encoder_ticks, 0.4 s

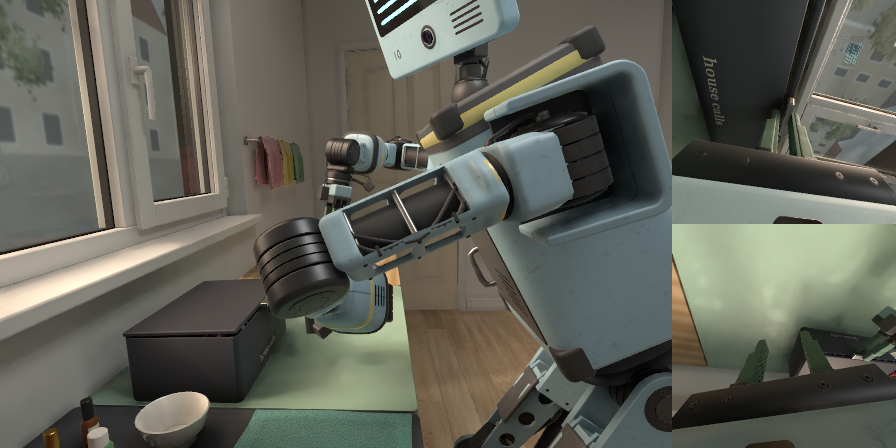R joints 130 65 -96 132 90 -81 41, 419 -253 228, 21 10 -97, -44 90 0, 46. L joints 99 16 -121 115 -26 -98 24, 501 11 128, 98 -19 -5, 5 0 100, 14. Torso joints 411. Base. Camera 266 774 389, 13 -98 -14, -99 -12 -5
3530,2793,953,3545,3074,1129,2511,46,3180,2225,666,3356,1755,933,2326,14,411,0,0,2048

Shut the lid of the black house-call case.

3529,2793,953,3545,3073,1130,2511,46,3183,2228,671,3363,1765,937,2322,13,411,0,0,2048
